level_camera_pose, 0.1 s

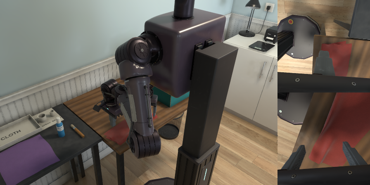R 50 881 1118, 0 100 1, -96 0 28, 80. L -124 787 912, 0 100 1, -69 -1 72, 0. Base. Camera 1720, 0 55 83, 100 0 0
R512720530500600501404500528080 L469697478500600501431499572000 B500500500

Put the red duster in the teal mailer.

R509720528500600500401500513080 L469697478500600500431500572000
